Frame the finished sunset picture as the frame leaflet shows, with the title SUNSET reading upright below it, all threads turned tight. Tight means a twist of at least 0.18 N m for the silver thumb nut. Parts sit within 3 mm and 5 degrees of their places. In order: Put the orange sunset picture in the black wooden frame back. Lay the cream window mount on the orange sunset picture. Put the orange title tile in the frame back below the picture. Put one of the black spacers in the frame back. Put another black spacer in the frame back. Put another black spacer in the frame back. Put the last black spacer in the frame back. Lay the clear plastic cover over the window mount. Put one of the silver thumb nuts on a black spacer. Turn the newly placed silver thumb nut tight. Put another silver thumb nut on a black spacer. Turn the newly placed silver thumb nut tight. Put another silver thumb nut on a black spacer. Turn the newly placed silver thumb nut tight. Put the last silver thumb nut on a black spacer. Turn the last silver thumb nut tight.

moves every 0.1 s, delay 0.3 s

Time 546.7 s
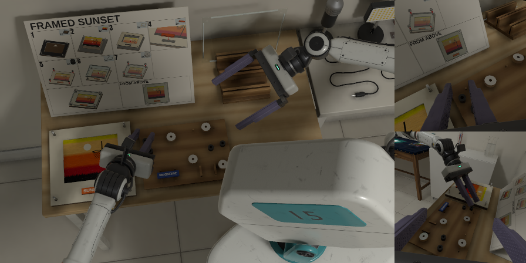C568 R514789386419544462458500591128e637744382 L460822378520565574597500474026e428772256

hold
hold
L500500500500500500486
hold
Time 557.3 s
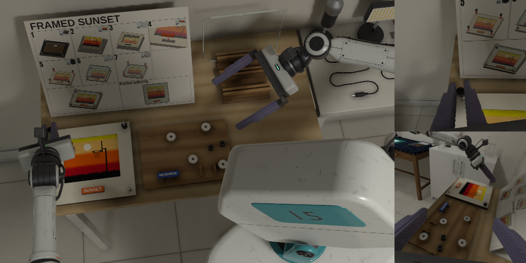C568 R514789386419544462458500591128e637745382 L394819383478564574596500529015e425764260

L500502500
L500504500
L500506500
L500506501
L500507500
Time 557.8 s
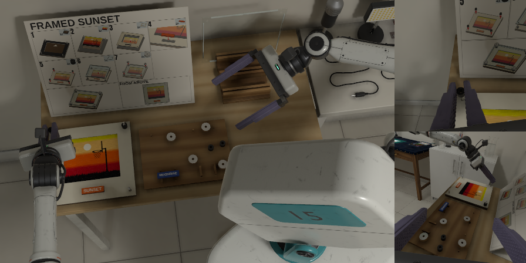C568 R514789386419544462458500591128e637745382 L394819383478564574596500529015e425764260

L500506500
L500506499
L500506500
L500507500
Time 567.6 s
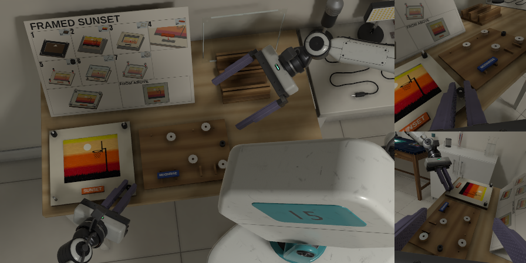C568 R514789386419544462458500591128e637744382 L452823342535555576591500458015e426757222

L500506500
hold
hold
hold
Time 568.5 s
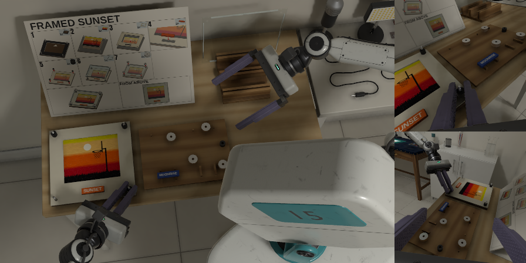C568 R514789386419544462458500591128e637744382 L452826342535555576591500458015e426758222

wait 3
L500494500
L501489500
L506484503500501500500
L514482507500502500500
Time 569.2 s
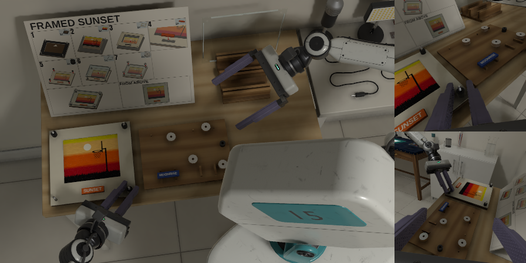C568 R514789386419544462458500591128e637744382 L452826342535555576591500458024e426758222

L525483513500503500500e493494514
L534486519500504500503
L542492523500504500500
L547497525500505500504
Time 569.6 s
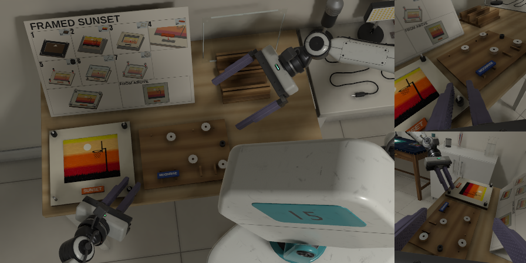C568 R514789386419544462458500591128e637744382 L456819344536555575590500456024e424755225

L549499526500505500500
L549500526500505500500
L549499526500505500500
L548499526500505500503
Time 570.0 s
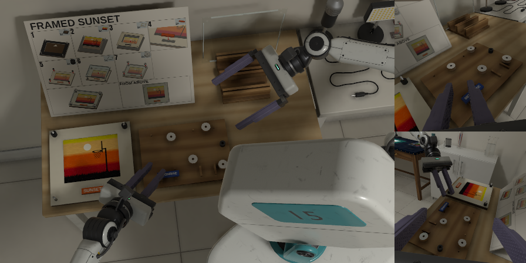C568 R514789386419544462458500591128e637744382 L475815355542555572587500450028e423761239

L548500526500505500500
L547499526500505500500e516518542
L541499522500505500500
L534499518500504500500
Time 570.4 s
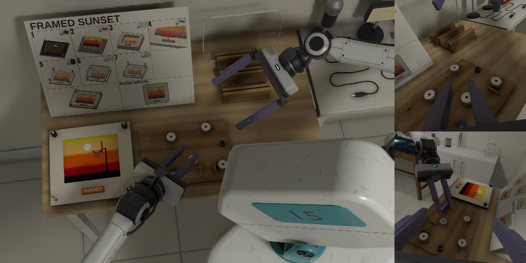C568 R514789386419544462458500591128e637744382 L496815366547555569582500443031e429773256

L524500512
L514500507500501500500
L506500503
hold
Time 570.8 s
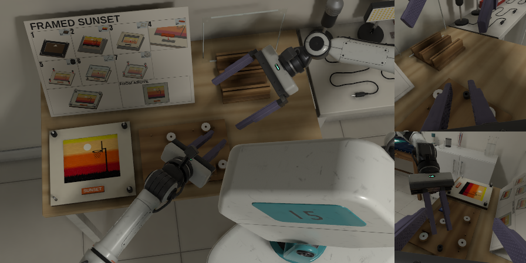C568 R514789386419544462458500591128e637744382 L513815375552555565578500438031e435777270

hold
hold
L500504500
L500509500500501500495
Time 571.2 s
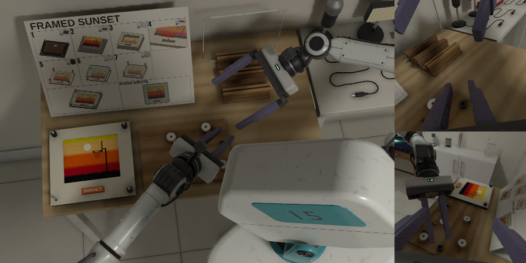C568 R514789386419544462458500591128e637744382 L516815376552555565578500438031e436778271

L500515500
L499519500
L499521500
L499519500
L500514500
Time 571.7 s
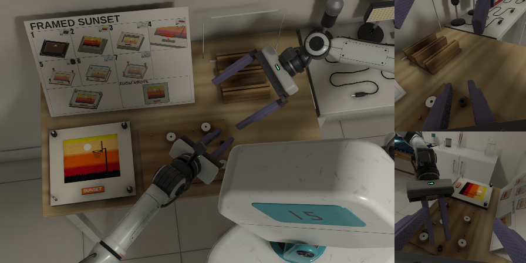C568 R514789386419544462458500591128e637744382 L515820376553555565577500437026e437779271

L500508500
L500503500
L500501500
hold
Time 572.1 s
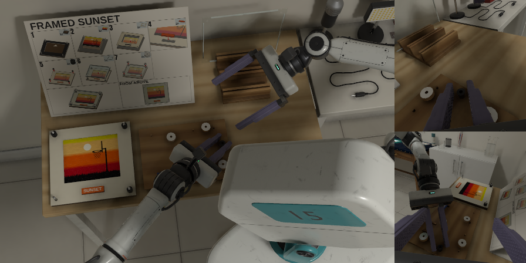C568 R514789386419544462458500591128e637744382 L515827376553555565577500437026e438781270

L500500500500499500486
hold
hold
hold
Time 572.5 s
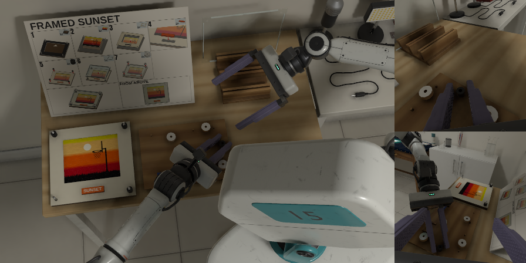C568 R514789386419544462458500591128e637744382 L515828376552555565578500437026e439782270

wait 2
L500496500
L499491500e495494502
L495486499500499500500
L491483497500498500500
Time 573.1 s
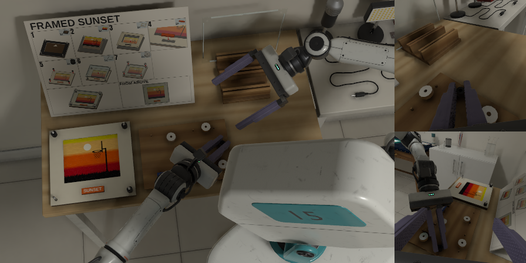C568 R514789386419544462458500591128e637744382 L515827376552555565578500437015e439782270

L482482494500496500500
L472483491500494500500
L462487487500491499500
L455491485500489499500
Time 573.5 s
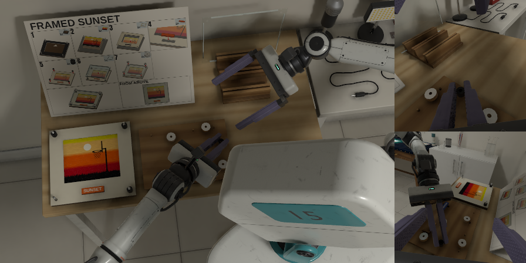C568 R514789386419544462458500591128e637745382 L512821375551555566579500439015e435779267

L450496483500487500500
L447498482500487500500e491489460
L446500481500487500500e492486461
L446499481500486500500e494486463
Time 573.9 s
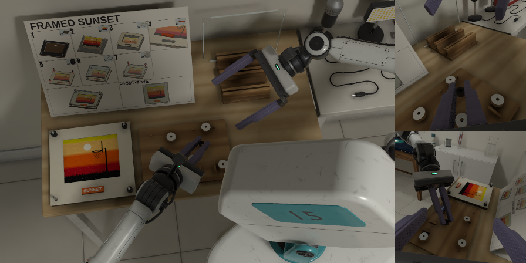C568 R514789386419544462458500591128e637745382 L495816369541555573587500451015e430776252

L446499481500486501500e497486464
L446499481500487501500e498485467
L446500481500487500500e499484469
L446500481500486500500e500484472
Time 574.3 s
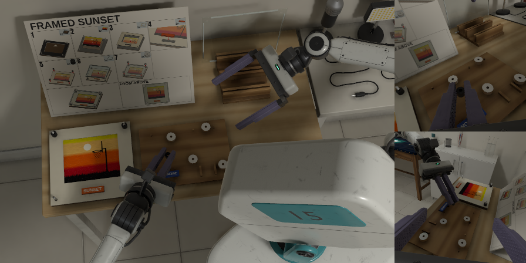C568 R514789386419544462458500591128e637744382 L471815361525555580596499470015e427770236

L445499481500486500500e501483475
L445499481500486500500e501484477
L445499480500486500500e502485479
L446499480500487501500e502485482
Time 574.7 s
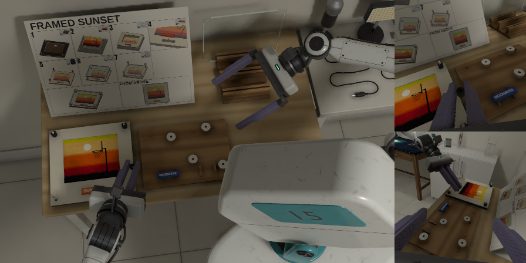C568 R514789386419544462458500591128e637744382 L448815353509555583599500490015e427762223

L446500480500487501500e502486485
L448500481500487500500
L453502483500488500500
L460505485500490500500
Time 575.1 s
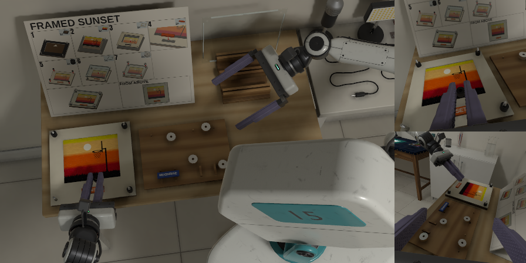C568 R514789386419544462458500591128e637744382 L424815344492555583600500510015e428755215

L471506489500492500500
L480506492500495501500
L489506495500497501500
L495504498
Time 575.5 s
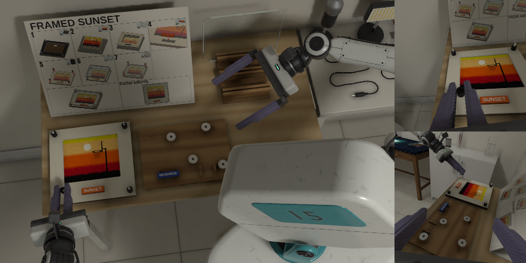C568 R514789386419544462458500591128e637744382 L405816337479555581597499526015e429753212

L499503500
hold
hold
hold
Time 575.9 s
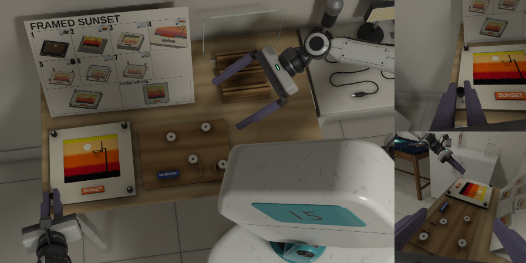C568 R514789386419544462458500591128e637744382 L401818335475555580596500530015e429755212

L500501500
L500503500
L500506500
L500506501
L500506500
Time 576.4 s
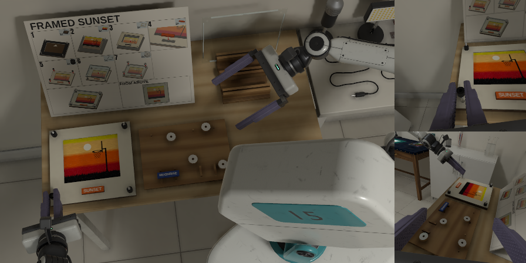C568 R514789386419544462458500591128e637744382 L401819335475555580596500530015e429755212

L500506500
L500506500
L500506500
L500506500
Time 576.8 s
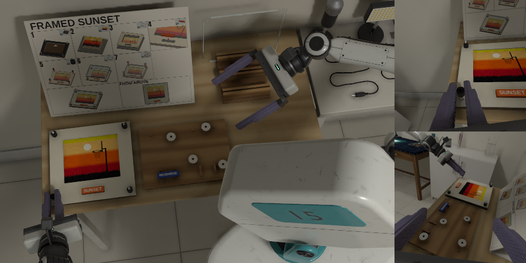C568 R514789386419544462458500591128e637744382 L401822336475555580596500530015e430757213

L500506500
L500505500
L500505500e503507500
L500504500
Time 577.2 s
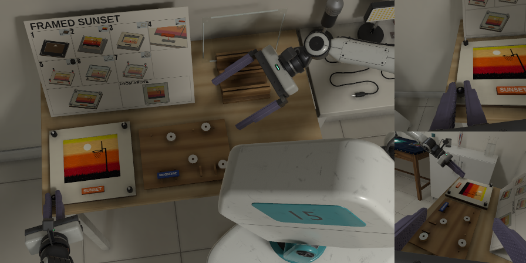C568 R514789386419544462458500591128e637744382 L401824336475555580596500530015e430759213

hold
hold
L500500500500500500510
L500500500500500500509
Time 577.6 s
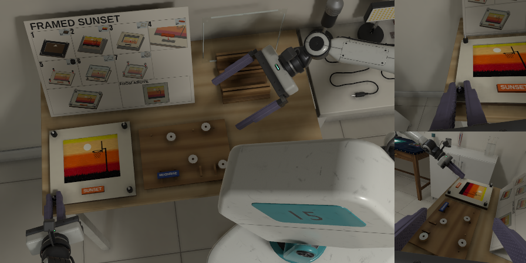C568 R514789386419544462458500591128e637744382 L401826336475555580596500529015e431761213

hold
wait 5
R503499503499498500478 L500494500
R505497508498495500460 L502488500500500499500
R505494515496491499460 L508481503498500496500
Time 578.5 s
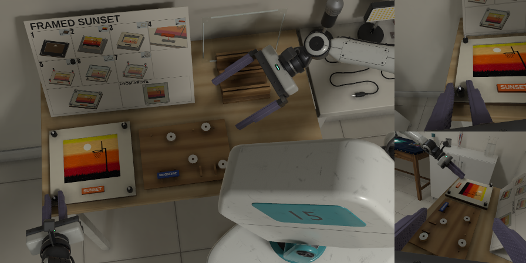C568 R514789386419544462458500591128e637744382 L401826336475555580596500529024e431761213

R502490522495489497460e472506517 L517479505495499492509
R495486530496489494460 L529480509492499487500
R487483535497491492460 L541485512490500482516
R479482537500495490460 L547488514488502479500
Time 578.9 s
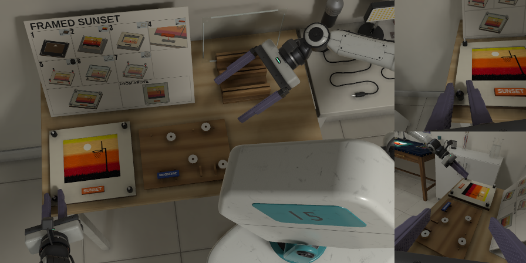C568 R516787391423543452449505586092e630747386 L403819336477557579595497530024e429756213

R475480538503499488477 L549488514487503477500
R477480538507503485500 L544486513488505477500
R483480538510505482500 L537483511491507477500
R491481538512507480500 L528480508496506476500
